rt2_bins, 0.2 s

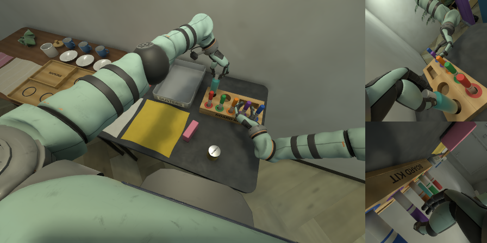R 514 -124 120, 100 -8 -4, 8 100 -1, 28, tips 13 19 105, 18 59 105, 3 60 105. L 603 27 172, 0 0 -100, 2 100 0, 13, tips 12 -25 105, 17 -50 106, 3 -52 105. Base. Head 17 57. Camera 86 20 638, 47 16 -87, 29 -96 -2

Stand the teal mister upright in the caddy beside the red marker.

0 128 128 128 128 128 128 166 128 128 128 128 128 128 128 128 128 128 128 128 128 128 128 255 128 128 128 128 128 128 128 128 128 128 128 128 128 128
